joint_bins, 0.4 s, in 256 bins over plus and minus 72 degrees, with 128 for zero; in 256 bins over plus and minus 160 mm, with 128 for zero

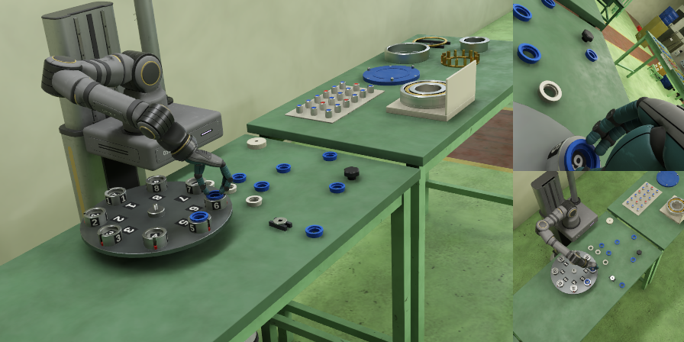R joints 92 75 78 103 -48 48 -51, 454 -158 93, 0 1 -100, 70 71 0, 23, tips 13 22 104, 20 58 105, 6 56 104. Torso joints 588. Base. Camera 1504 -1183 783, -61 68 -41, 77 63 -9

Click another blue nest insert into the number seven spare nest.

128 128 128 128 128 128 128 75 127 120 129 129 132 129 128 129 128 128 128 128 128
